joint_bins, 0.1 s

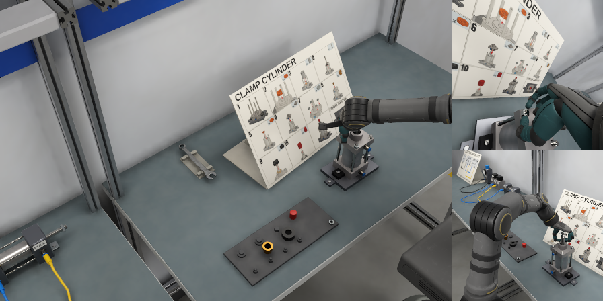R joints -12 10 16 101 -43 64 91, 484 108 137, 0 0 -100, 71 -71 0, 8, tips 13 25 90, 17 54 91, 6 37 61. Torso joints 511. Base. Camera -191 990 1220, 56 -40 -72, -61 -79 -3

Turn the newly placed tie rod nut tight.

128 128 128 128 128 128 128 17 125 129 128 129 127 128 128 128 128 128 128 128 128
